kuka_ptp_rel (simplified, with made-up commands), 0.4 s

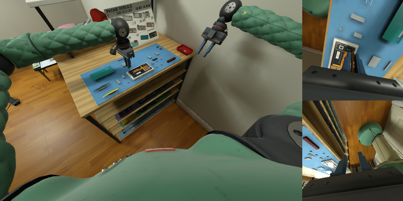R joints 74 79 -68 111 -61 93 -81, 614 -455 157, -21 45 -87, -91 -41 0, 34. L joints 87 29 -88 107 87 -91 -161, 712 -9 83, 0 0 -100, 86 51 0, 12. Torso joints 582. Base. Camera 130 -21 508, 54 -13 -83, -24 -97 0

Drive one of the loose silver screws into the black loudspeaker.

L: PTP_REL {A1 -0.09, A2 -0.04, A3 0.11, A4 -0.16, A5 0.09, A6 -0.05, A7 -6.72}
L: GRIP(0.2)
